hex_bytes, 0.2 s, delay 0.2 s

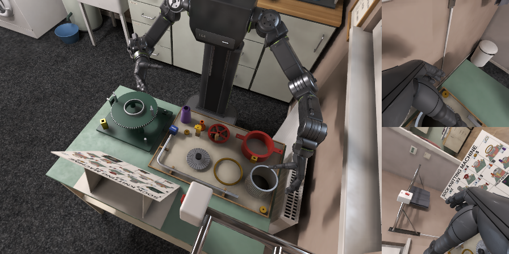R -117 600 609, 76 -15 -63, -56 35 -75, 81, tips 13 -10 103, 18 89 104, 3 90 105, -11 90 102, -24 88 86. L 339 754 286, -68 72 -15, -55 -36 75, 81, tips 13 10 103, 18 -89 104, 3 -90 105, -11 -90 102, -24 -88 86. Base. Camera 981, 3 83 55, 100 -4 0

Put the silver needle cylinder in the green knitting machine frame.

8007FD8038008008000008008008008008008008008008008008008008008008007EA7E67E57D680D7CE000800800800800800800800800800800800800800800800800800800
